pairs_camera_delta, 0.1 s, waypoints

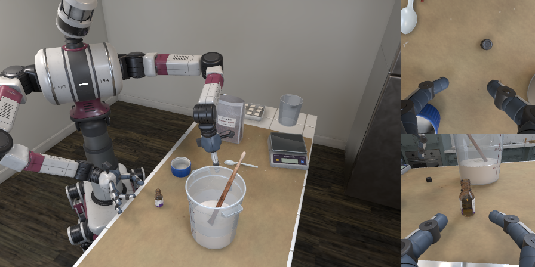R -250 214 1140, 94 29 -17, -30 53 -79, 52, tips 0 -36 145, 23 102 129, 0 34 147, -23 102 129. L 60 120 1189, 19 82 54, 12 53 -84, 48, tips 0 34 144, 23 -103 129, 0 -32 146, -23 -102 129. Camera 874, 1 -83 -56

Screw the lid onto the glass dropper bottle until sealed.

R: position x=+14 y=+7 z=+0 rotation rx=+0.0 ry=+0.0 rz=+0.2 grip=+1 thumb thumb_x=+0 thumb_y=+0 thumb_z=+0 index index_x=+0 index_y=+0 index_z=+0 middle middle_x=+0 middle_y=+0 middle_z=+0 ring ring_x=+0 ring_y=+0 ring_z=+0 | L: position x=+15 y=+4 z=+3 rotation rx=+0.2 ry=-5.1 rz=-1.1 grip=+1 thumb thumb_x=+0 thumb_y=+1 thumb_z=+0 index index_x=+0 index_y=+0 index_z=+0 middle middle_x=+0 middle_y=+0 middle_z=+0 ring ring_x=+0 ring_y=+0 ring_z=+0
